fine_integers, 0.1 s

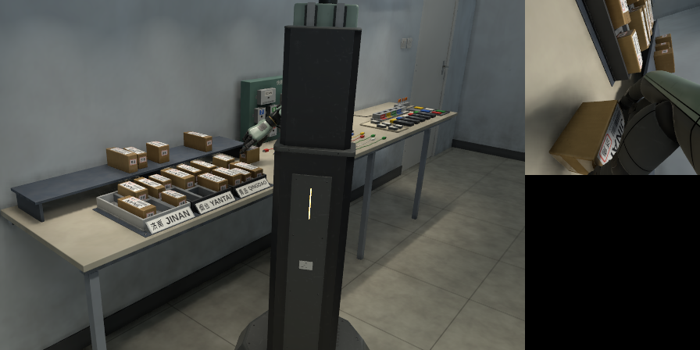R 645 379 -16, 29 50 -82, -87 49 -1, 67, tips 20 -2 148, 19 115 150, 7 52 89, -13 48 79. Base. Camera -1602 -93 666, 93 17 -34, 19 -98 3
64468,37906,-1593,-13011,22268,4040,6653,1961,-222,14843,1937,11456,14975,742,5225,8898,-1329,4839,7933,0,0,0

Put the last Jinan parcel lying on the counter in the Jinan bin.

64465,37909,-1581,-13011,22267,4040,5139,1961,578,14943,2037,10256,15075,842,5225,8598,-1329,4839,7633,-3,0,-1
